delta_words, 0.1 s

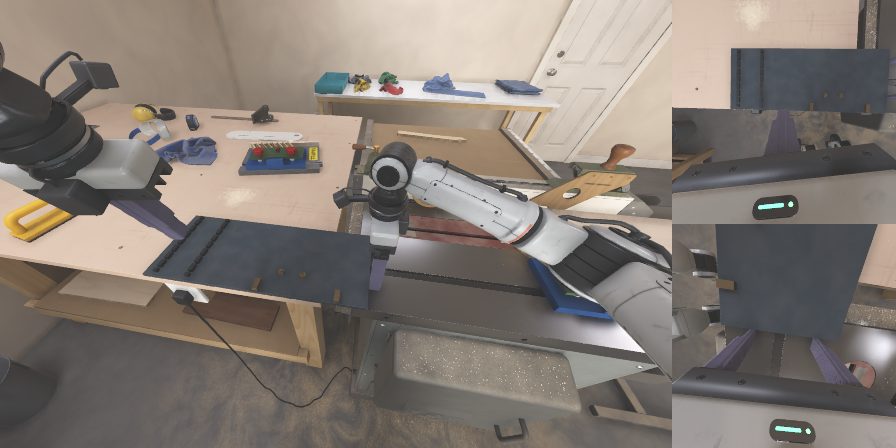R 95 440 318, 1 100 -1, 16 0 99, 103. L -260 260 256, 0 95 31, 100 0 0, 0. Base. Head 0 44. Camera 1373, 0 69 72, 100 0 0

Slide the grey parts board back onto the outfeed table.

R left 45 up 1 away 10 tipleft 1 L right 0 tipaway 0 open 1 B500500500 E500500
